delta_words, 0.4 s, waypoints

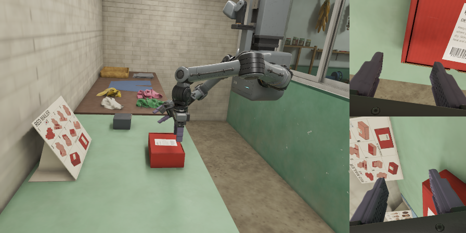R -69 500 1431, -75 45 -47, 46 88 12, 60. L 48 472 1098, 0 100 1, -14 -1 99, 70. Base. Camera 643, 2 32 95, 100 -7 0

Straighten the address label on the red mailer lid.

R right 0 L right 3 up 11 near 29 tipaway 0
